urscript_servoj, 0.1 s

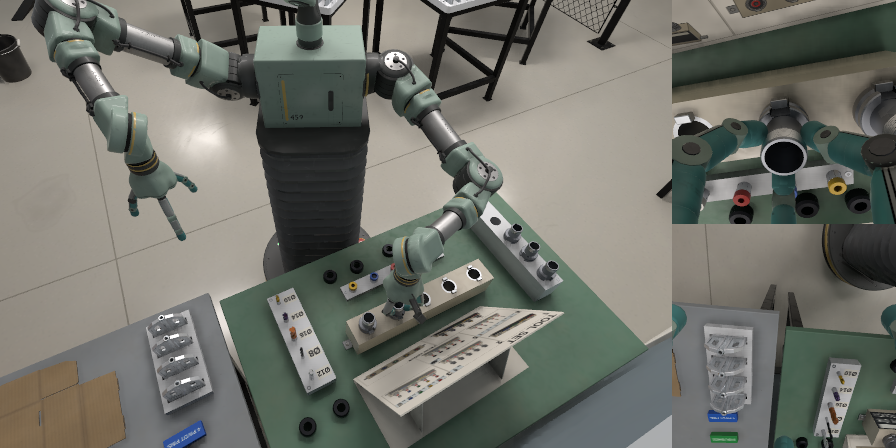R joints -25 134 20 118 -79 75 107, 397 -337 318, 0 0 -100, 0 100 0, 142, tips 0 -82 147, 71 41 147, -71 41 147. L joints 72 34 -75 85 -143 114 -34, 558 209 120, 0 0 -100, 71 -71 0, 27, tips 0 22 147, 19 -11 147, -17 -10 146. Torso joints 416. Base. Camera 980 32 1044, -59 2 -80, 3 100 1
servoj([-0.4297, 2.3363, 0.3463, 2.0621, -1.3743, 1.3025, 1.8651]) # right
rq_move(0) # right
set_thumb([0.000, -0.082, 0.147]) # right
set_index([0.071, 0.041, 0.147]) # right
set_middle([-0.071, 0.041, 0.147]) # right
servoj([1.2574, 0.5936, -1.3045, 1.4788, -2.5005, 1.9910, -0.6020]) # left
rq_move(206) # left
set_thumb([0.000, 0.022, 0.147]) # left
set_index([0.019, -0.011, 0.147]) # left
set_middle([-0.017, -0.010, 0.146]) # left
set_torso([0.416])
set_base([0.000, 0.000, 0.0000])

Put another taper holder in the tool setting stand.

servoj([-0.4281, 2.3373, 0.3468, 2.0601, -1.3725, 1.3054, 1.8620]) # right
servoj([1.2774, 0.5985, -1.2885, 1.4921, -2.5092, 2.0375, -0.6263]) # left
rq_move(198) # left
set_thumb([0.000, 0.025, 0.147]) # left
set_index([0.020, -0.012, 0.147]) # left
set_middle([-0.020, -0.011, 0.146]) # left
set_torso([0.415])
set_base([0.000, 0.000, -0.0003])
